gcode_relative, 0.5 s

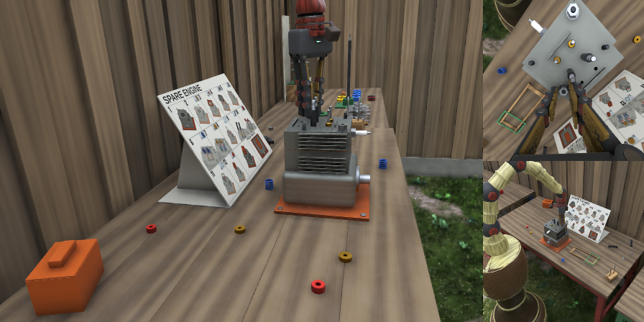R 571 -116 204, 0 0 -100, 71 71 0, 21. Base. Camera 446 755 381, 32 -89 -33, -95 -31 -7

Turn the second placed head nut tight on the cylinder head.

G91 G1 X0.1 Y-0.6 Z0.0 A0.0 B0.0 C13.2 S8.4
